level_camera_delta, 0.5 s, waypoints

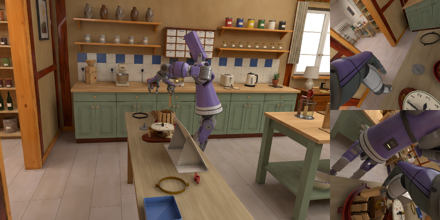R 73 501 2297, -7 93 -35, 93 -7 -36, 0, tips 16 37 124, 16 56 125, 6 45 63, -10 43 55. L -73 406 1917, 0 100 0, 92 0 -39, 21, tips 15 -22 124, 15 -72 125, 6 -43 74, -10 -40 66. Base. Camera 779, 1 27 96, 100 -5 0

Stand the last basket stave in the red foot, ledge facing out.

R517494449501431500500t502511496i502489496m500500500r500500500 L500500500500500500501t500500500i500500500m500500500r500500499 B500500500
